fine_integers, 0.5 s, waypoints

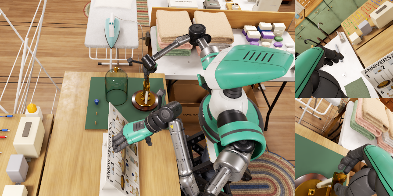R 342 -434 186, -1 0 -100, -19 -98 0, 27, tips 15 26 124, 24 68 125, 7 68 125, -10 41 65, -22 39 59. L 437 240 491, 0 0 -100, -100 0 0, 96, tips 15 12 123, 21 -106 124, 4 -106 125, -13 -107 122, -28 -104 102. Base. Camera 473 801 1336, -8 -67 -73, -100 4 7
34162,-43401,18624,-31234,3072,102,2707,1478,2562,12441,2415,6758,12524,670,6781,12512,-958,4071,6527,-2157,3914,5916,43742,23997,49115,22212,-22209,42,9600,1504,1202,12308,2109,-10567,12423,400,-10621,12530,-1253,-10690,12154,-2813,-10437,10222,0,0,0

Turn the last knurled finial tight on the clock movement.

34051,-43414,18635,-28173,-13840,115,2711,1495,2571,12443,2413,6820,12524,671,6774,12515,-960,4029,6559,-2100,3893,5838,43606,23978,49187,22220,-22216,52,9600,1504,1202,12308,2109,-10567,12423,400,-10621,12530,-1253,-10690,12154,-2813,-10437,10222,2,7,2
